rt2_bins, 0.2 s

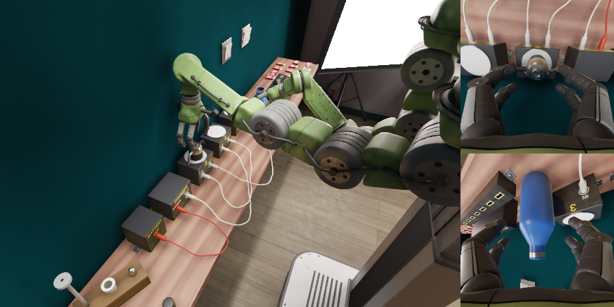R 548 -355 153, 58 -41 -71, 58 82 0, 101, tips 18 -58 147, 18 59 147, -18 59 147, -18 -59 147. L 678 23 181, 0 0 -100, -3 100 0, 69, tips 19 42 146, 18 -43 147, -18 -43 147, -18 42 147. Base. Camera 276 621 766, 30 -67 -68, -91 -42 2

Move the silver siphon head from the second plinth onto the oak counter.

0 140 119 110 128 128 128 66 128 129 128 128 127 128 128 127 128 128 129 128 129 128 110 128 128 128 133 128 126 128 128 130 128 128 130 128 128 126 128 128 128 128
